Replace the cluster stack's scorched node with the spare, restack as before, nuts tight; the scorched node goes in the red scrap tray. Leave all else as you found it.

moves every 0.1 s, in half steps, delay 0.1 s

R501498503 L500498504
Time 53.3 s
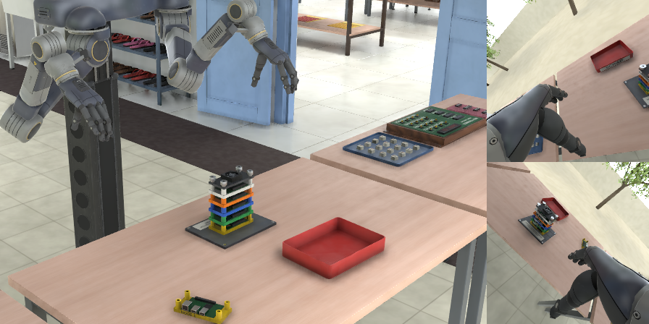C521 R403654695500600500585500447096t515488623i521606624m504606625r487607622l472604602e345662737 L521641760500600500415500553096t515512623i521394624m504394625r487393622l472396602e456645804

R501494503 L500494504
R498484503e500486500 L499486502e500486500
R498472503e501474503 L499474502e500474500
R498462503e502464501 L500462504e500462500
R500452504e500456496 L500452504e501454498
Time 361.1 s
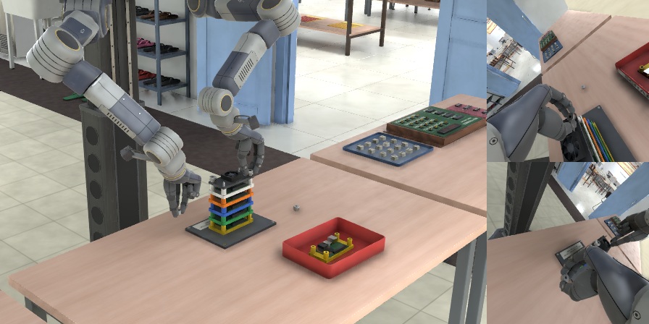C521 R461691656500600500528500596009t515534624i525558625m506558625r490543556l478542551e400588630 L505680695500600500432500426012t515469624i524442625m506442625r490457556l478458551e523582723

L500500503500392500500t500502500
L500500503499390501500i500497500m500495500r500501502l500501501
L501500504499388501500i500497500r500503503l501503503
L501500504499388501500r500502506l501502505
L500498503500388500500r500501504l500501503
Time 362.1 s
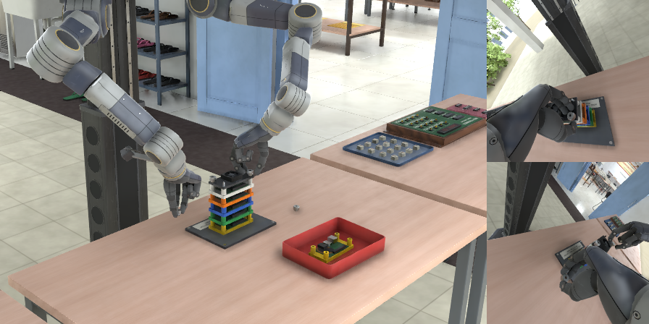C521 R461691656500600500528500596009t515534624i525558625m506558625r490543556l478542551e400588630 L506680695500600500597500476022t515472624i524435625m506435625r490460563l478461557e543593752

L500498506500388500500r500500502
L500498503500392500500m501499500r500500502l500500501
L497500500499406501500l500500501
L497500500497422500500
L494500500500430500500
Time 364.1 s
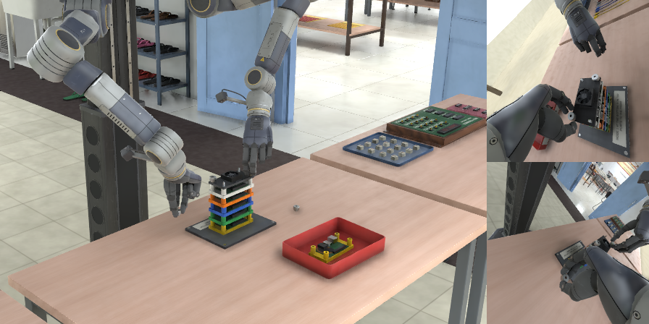C521 R461691656500600500528500596009t515534624i525558625m506558625r490543556l478542551e400588630 L506679695500600500507500600022t515472624i524435625m507435625r490460566l479461560e542565752

L500500503500402500500e513590502
L500500506501392499500e498592474
L498500504500390500500e478586451
L499500501500388500500e467582446
L499500501500388500500e460576447
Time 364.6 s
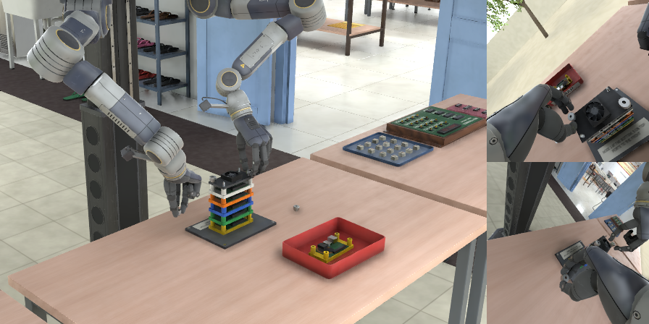C521 R461691656500600500528500596009t515534624i525558625m506558625r490543556l478542551e400588630 L506679695500600499428500569022t515472624i524435625m507435625r490460566l479461560e542586749

L499500501500388500500e457570452
L499500501501408499500e463548461
L499500501500450497500
L501498501499486499500
hold
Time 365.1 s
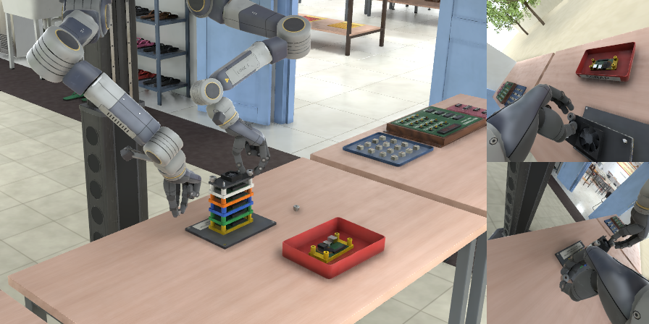C521 R460691655500600500528500596009t515534624i525558625m506558625r490543556l478542551e400588630 L505680695500600500400500492022t515472624i524435625m507435625r490460566l479461560e533601738

hold
L499500501t500496500i500504500m499504500
L499500501500502500500
L499500501500504500500i500504500m500504500
Lt500497500i500504500m500504500
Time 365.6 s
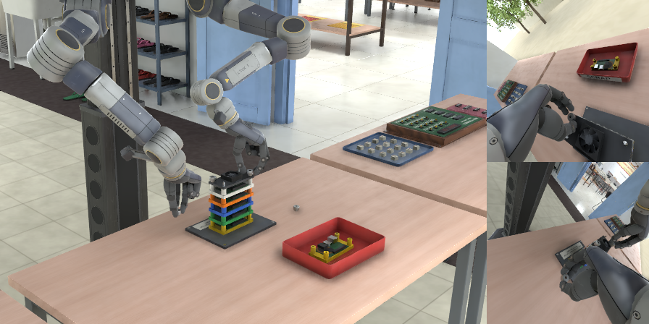C521 R461691656500600500528500596009t515534624i525558625m506558625r490543556l478542551e400588630 L505680695500600500400500492017t515469624i524438625m506438625r490460566l479461560e534601738

Rt503512496i498495499m499493497 L500500503500504500500t500497500i500504500m500504500
L500500503500506500500t500502500i500505500m500504500
L500498503499510499500i499500500m500505500e504486499
L500500503500520500500t501495499i499501499m500501499
Rt500511497i499493498 L501500501500556500500t501489498i499504498m500502498r500500497l500500498
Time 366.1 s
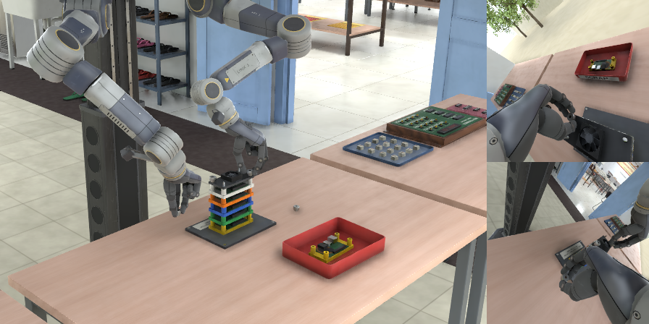C521 R461691656500600500528500596009t517535624i524559626m506557625r490543556l478542551e400588630 L505680695500600500400500496012t515469624i524442626m506442625r490460566l479461560e534599738

L501498501499592501500t501488497i499505498m500503498l501500497e533444535
R500498503 L501498501497608500500t501491498r500500497e537422542
L500498503500612500500t501490497r500500497l501499497e540438565
L500498503500612500500t501489497i499505499m500504498r500500497e542454587
L501498501499612499500t500488497r500500497l500500498
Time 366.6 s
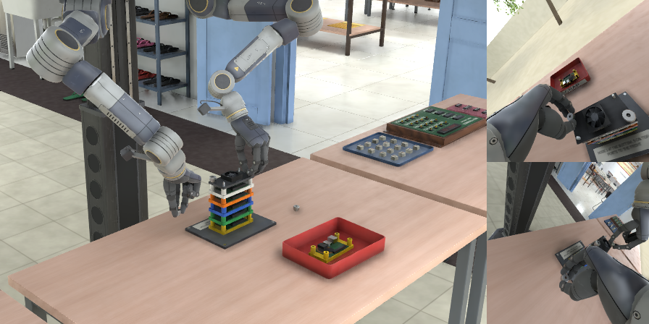C521 R460691656500600500528500596009t516534624i524559626m505557625r490543556l478542551e400588630 L505680695500600500429500571010t515467624i523442625m506443625r490460562l479461556e542586748

L500498500499614499500i499506498r500500497l500500498
L500498500500614500500l500500498
L500498500499612501500t500489496r500499498l500499498
L500498500499612501500
L500498500500614500500e488486470
